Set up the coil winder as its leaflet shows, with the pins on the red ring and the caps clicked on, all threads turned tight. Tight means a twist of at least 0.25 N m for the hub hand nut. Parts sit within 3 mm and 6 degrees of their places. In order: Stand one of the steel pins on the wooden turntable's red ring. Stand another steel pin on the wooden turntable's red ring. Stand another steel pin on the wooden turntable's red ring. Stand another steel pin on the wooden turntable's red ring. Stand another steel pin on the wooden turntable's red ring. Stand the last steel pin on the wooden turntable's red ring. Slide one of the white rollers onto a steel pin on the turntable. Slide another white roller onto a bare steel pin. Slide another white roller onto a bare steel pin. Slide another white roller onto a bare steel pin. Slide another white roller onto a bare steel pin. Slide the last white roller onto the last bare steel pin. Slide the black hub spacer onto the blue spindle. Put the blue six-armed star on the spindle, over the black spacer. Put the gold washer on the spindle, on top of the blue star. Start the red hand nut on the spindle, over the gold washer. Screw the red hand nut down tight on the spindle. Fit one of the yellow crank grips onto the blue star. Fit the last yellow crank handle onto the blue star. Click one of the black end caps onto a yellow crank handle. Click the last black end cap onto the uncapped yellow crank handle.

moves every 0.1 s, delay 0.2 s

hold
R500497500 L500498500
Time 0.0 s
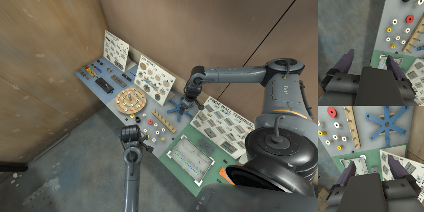C559 R544674349500600500568500573094e609576331 L470670288500600500568500573094e472646203 E453560

R500492500e500492500 L500492500e500492500
R500488501e500487500 L500488500e500487500
R500490501e499489500 L500490501e500488499
hold
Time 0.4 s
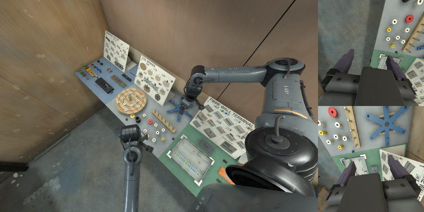C561 R546674343500600500569500572094e611577325 L471671283500600500569500572094e472648198 E453560

R500500499
hold
hold
hold
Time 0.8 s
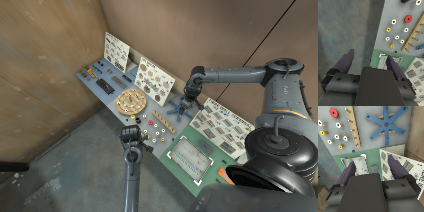C560 R545676347500600500567500574094e610578331 L472672286500600500567500574094e475647201 E453560

hold
R500504490500504500500 L497505493500500500460
R499508478500508500500 L493511485500500500460
R499513463500512500500 L489519475500500500460
R498516455500515500500 L485525470
R499518450500517500500 L484528466500500500460
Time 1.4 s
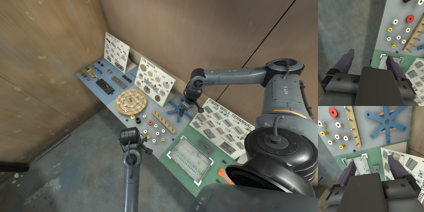C560 R545677342500600500572500570094e610578330 L471675282500600500567500574094e475649197 E453560

R498518449500518500500 L484528464500500500460
R498518450500517500500 L484528464500500500471
R498517453500516501500 L483529464
R499513463500513501500 L483529465
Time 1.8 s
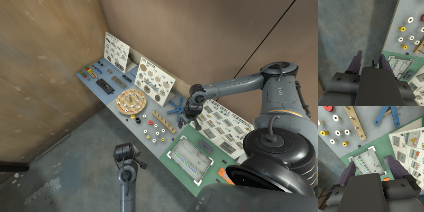C560 R545685322501600500587499549094e610582330 L464686268500600500567500574043e476653181 E453560

R500509475499509500500 L484528465
R499504488 L483528465
R499501496500501500500 L483528465
R500500500 L484528466
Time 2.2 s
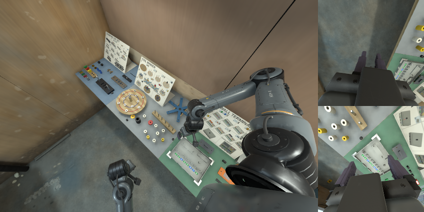C560 R545691305500600500595500531094e607589331 L457699252501600500567500574028e480654165 E453560

L485526468
L489520475
L492513484
L496506492
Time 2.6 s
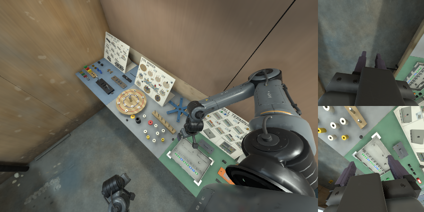C560 R544691304500600500595500530094e606590331 L450711237501600500567499574028e487653155 E453560

hold
L500500500
hold
hold
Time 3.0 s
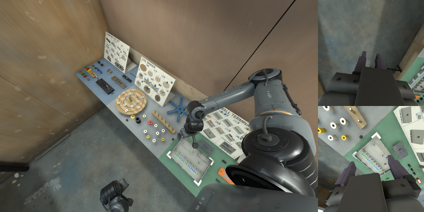C560 R544691304500600500595500530094e606589331 L448715232500600500567500574028e490652153 E453560

B502501494
B504502484
B507503472
B510504462
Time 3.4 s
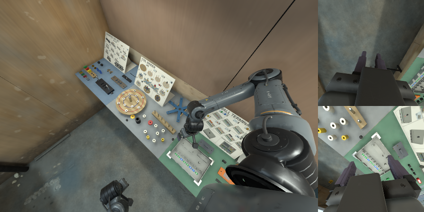C560 R545691304500600500595500530094e606589330 L448715233500600500568500574028e489652153 E453560

B514505452
B516505443
B517506436
B519507431
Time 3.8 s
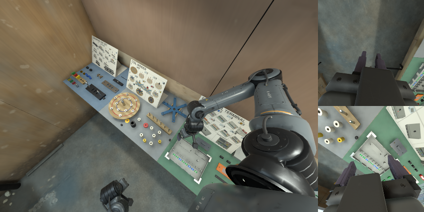C560 R545691302500600500596500528094e607589327 L446715233500600500569500572028e486652152 E453560

B520507426
B521507424
B521507423
B521507424
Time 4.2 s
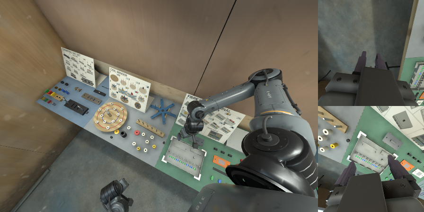C560 R545692302500600500596500527094e608590327 L446715234500600500570500571028e485653153 E453560

B520507427
B519506432
B517506437
B515506444
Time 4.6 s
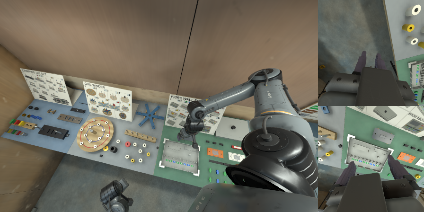C560 R545691300500600500597500526094e608590324 L445715233500600500570500571028e483652151 E453560

B512505454
B510503464
B507502474
B504502485
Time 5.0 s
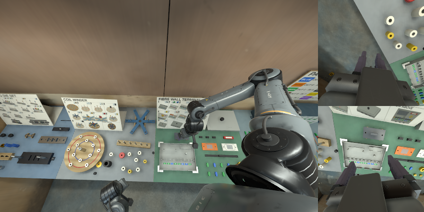C560 R543691301500600500596500527094e606590326 L444715233500600500570500572028e483653151 E453560

B503501494
B510499495
B522497491
B535495484
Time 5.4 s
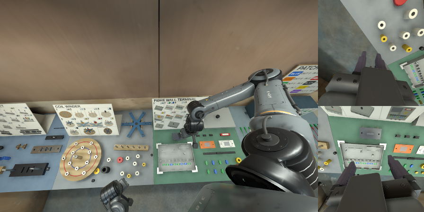C560 R546690301500600500595500530094e607589328 L449714230500600500568500574028e490651150 E453560

B546494479
B554493475
B559493473
B561492472
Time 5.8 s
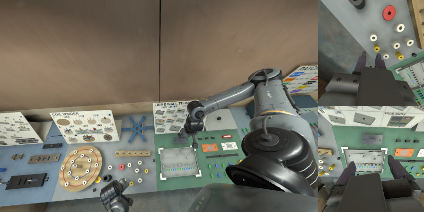C560 R550692303500600500596500528094e612590329 L452715234500600500569500572028e491653153 E453560

B560492472
B556492474
B548494478
B538495483
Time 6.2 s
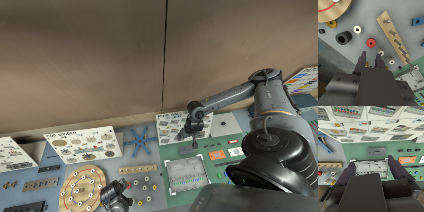C560 R544691303500600500596500529094e606589329 L446714232500600500568500573028e487652152 E453560

B527497487
B514498493
hold
hold
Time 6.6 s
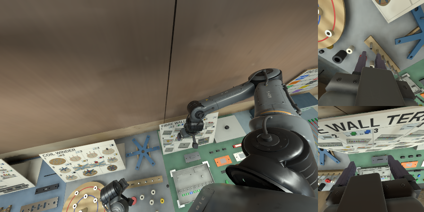C560 R545691305500600500596500528094e608590329 L447715235500600500569500573028e487653154 E453560

hold
hold
hold
hold
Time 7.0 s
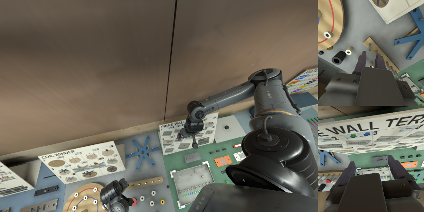C560 R541691307500600500596500530094e603590333 L444715236500600500568500573028e485652156 E453560

E502500
E515502
E540504
E572508
E603511
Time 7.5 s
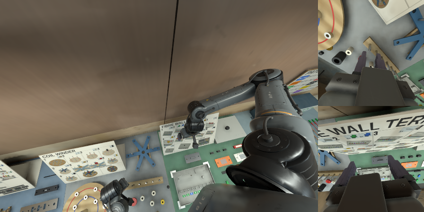C560 R541691306500600500596500529094e603590332 L444715236500600500568500573028e484652156 E454560

E629514
E645516
E652517
E648516
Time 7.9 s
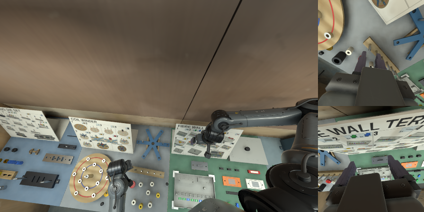C562 R565691283500600500600500497094e632589288 L450715248500600500588500547028e463652159 E476562

E633514
E609512
E577508
hold
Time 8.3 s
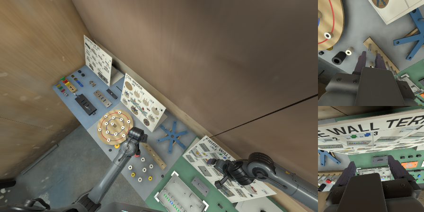C566 R584688237500600500578500437094e640587199 L471712278500600500599500484028e427649200 E513566

hold
hold
hold
hold
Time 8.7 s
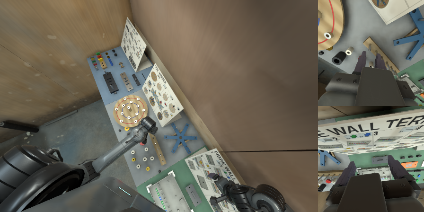C568 R582688213500600500553500415094e623586160 L489711289500600500588500453028e422649229 E529568

hold
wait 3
Le502500496
hold
Le505500497
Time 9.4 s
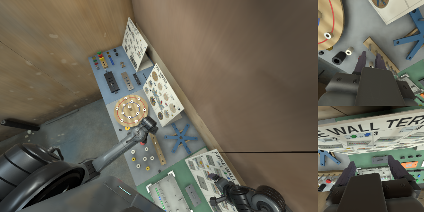C568 R582688212500600500552500415094e623586158 L490711289500600500588500452028e422649230 E529568

hold
Le507501499
hold
Le510501501
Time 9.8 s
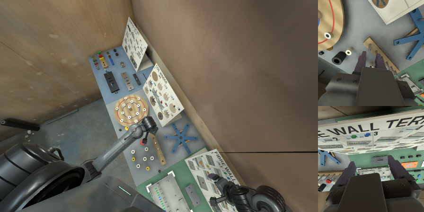C568 R582688212500600500552500415094e623586158 L490711289500600500588500452028e423649229 E529568

hold
Le511501503
Le513502504
Le513502504
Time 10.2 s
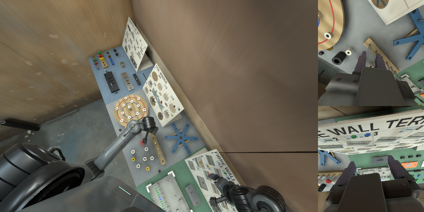C568 R582688212500600500552500415094e623586158 L490711289500600500588500452028e426649229 E529568

Le513501504
Le514501505
L499500500500499499540
L495499501500497497540e500500500
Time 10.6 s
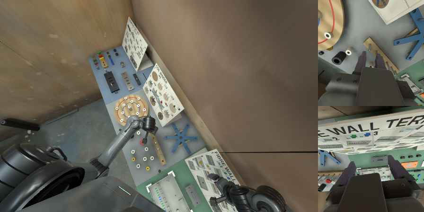C568 R582688212500600500552500415094e623586158 L490711289500600500588500452028e431650231 E529568

L488498503500493494540e491499497
L483497505501490491540e476497494
L479497505502488490540e464496492
L478496506502487488539e460493490
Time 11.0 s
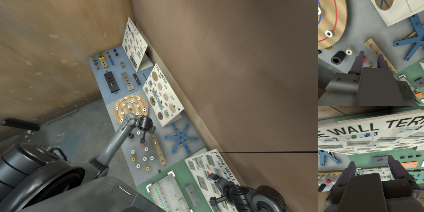C568 R582688212500600500552500415094e623586158 L486711290507600501591494459048e431650232 E529568

L479495507502486487500e461490487
L479495507502486488500e466488484
L479495506502487488500
L479495507502487488500
